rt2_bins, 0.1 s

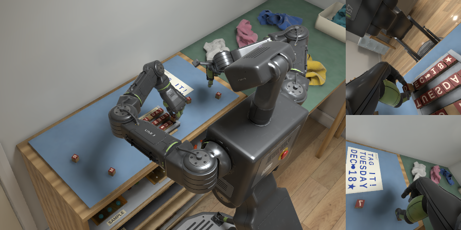R 428 -303 109, 0 0 -100, 77 -64 0, 16, tips 15 25 125, 15 69 125, 6 43 74, -10 40 66, -21 39 59. L 402 -67 76, 5 -24 -97, 100 3 5, 7, tips 16 -30 124, 16 -60 125, 7 -45 63, -11 -43 56, -22 -42 51. Base. Camera -299 727 1203, 46 -51 -73, -70 -71 6

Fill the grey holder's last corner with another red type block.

0 128 128 128 128 128 128 212 128 128 128 128 128 128 128 128 128 128 128 128 128 128 128 128 130 126 128 128 128 255 128 128 128 128 128 128 128 128 128 128 128 128 128 128 128 128 128 128
